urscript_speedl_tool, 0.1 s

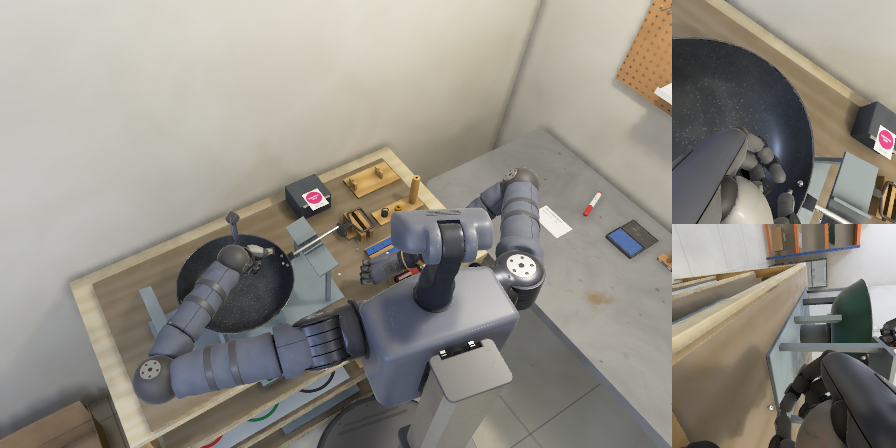R 117 1422 935, -52 71 47, -74 -10 -67, 0, tips 18 36 106, 19 54 108, 6 44 68, -10 41 60, -21 40 55. L -159 1221 868, 69 54 49, 71 -63 -31, 4, tips 18 -33 106, 18 -61 107, 7 -43 74, -10 -40 66, -21 -39 60. Base. Camera 1478, 1 78 62, 100 -2 0

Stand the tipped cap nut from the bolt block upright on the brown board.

speedl(in_tool([0.040, 0.029, 0.001, -0.16, -0.80, -0.16]), a=5) # right
rq_move(254) # right
set_thumb([0.000, 0.000, 0.000]) # right
set_index([0.000, 0.000, 0.000]) # right
set_middle([0.000, 0.000, 0.000]) # right
set_ring([0.000, 0.000, 0.000]) # right
set_little([0.000, 0.000, 0.000]) # right
speedl(in_tool([0.000, 0.000, 0.000, 0.00, 0.00, 0.00]), a=5) # left
rq_move(245) # left
set_thumb([0.000, 0.000, 0.000]) # left
set_index([0.000, 0.000, 0.000]) # left
set_middle([0.000, 0.000, 0.000]) # left
set_ring([0.000, 0.000, 0.000]) # left
set_little([0.000, 0.000, 0.000]) # left
set_base([0.000, 0.000, 0.00])
